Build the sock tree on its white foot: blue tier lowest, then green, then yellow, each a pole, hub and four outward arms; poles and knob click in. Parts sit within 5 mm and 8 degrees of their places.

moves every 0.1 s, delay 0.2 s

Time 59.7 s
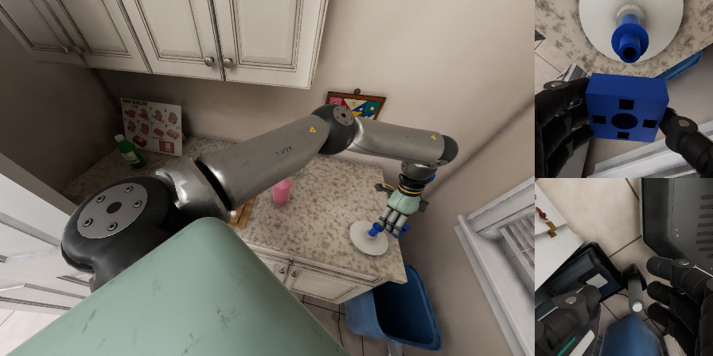C548 R560778176500600500428499570040t500470645i523528646m500528646r477528646e581632175 L613643323514596474586502551053t500536644i523466647m500466647r477466647e530552328 E545548

hold
L497499500
L496499501
L495499501
hold
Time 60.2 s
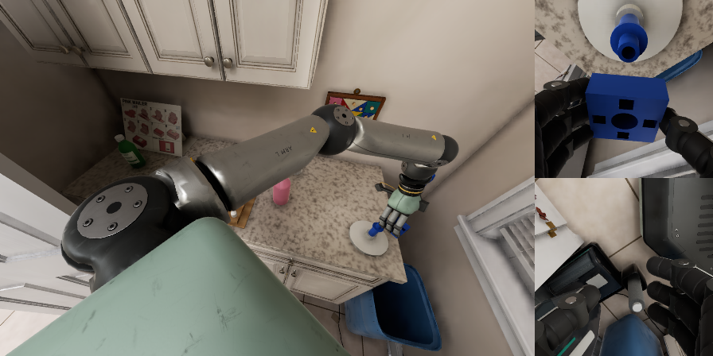C548 R560778176500600500428499570040t500470645i523528646m500528646r477528646e580632175 L613643323514596474586502551053t500536644i523466647m500466647r477466647e530552328 E545548

hold
hold
L497500503
L494502507
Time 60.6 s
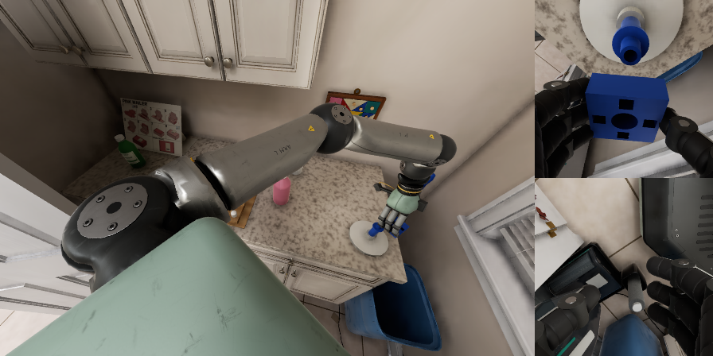C548 R560778176500600500428499570040t500470645i523528646m500528646r477528646e581632175 L612643323514596474586502551053t500536644i523466647m500466647r477466647e530552328 E545548

L492504511499500500500
L490506514498500500500
L491507513
L493508510499500500500
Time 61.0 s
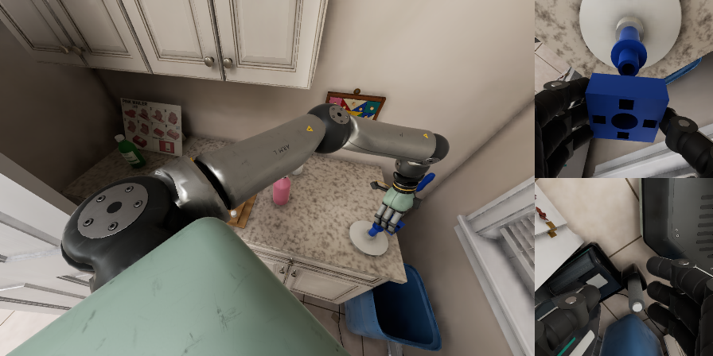C548 R560778176500600500428499570040t500470645i523528646m500528646r477528646e580632175 L610644327514595473586502551053t500536644i523466647m500466647r477466647e529553330 E545548

L495507505
L497506501
hold
hold
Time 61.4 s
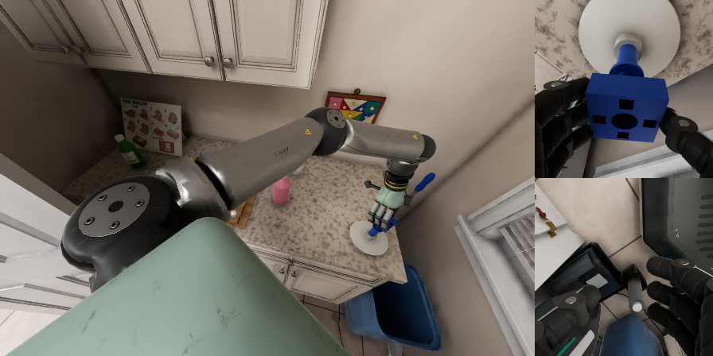C548 R560778176500600500428499570040t500470645i523528646m500528646r477528646e581632175 L608648330513595472586503551053t500536644i523466647m500466647r477466647e528555330 E545548

hold
L497499500
hold
hold
L498501499499501500500
